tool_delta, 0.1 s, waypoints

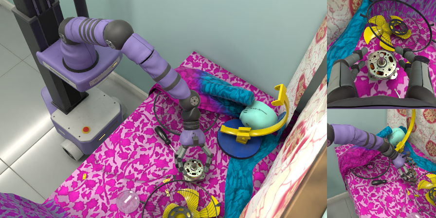R 133 1181 497, 9 63 -77, -99 0 -12, 61, tips 18 -39 146, 18 38 147, -18 51 147, -18 -51 147. Camera 1255, 1 84 54, 100 -2 0

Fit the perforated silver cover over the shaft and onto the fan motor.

R514500488500500500492t500504500i500495500m500492500r500508500
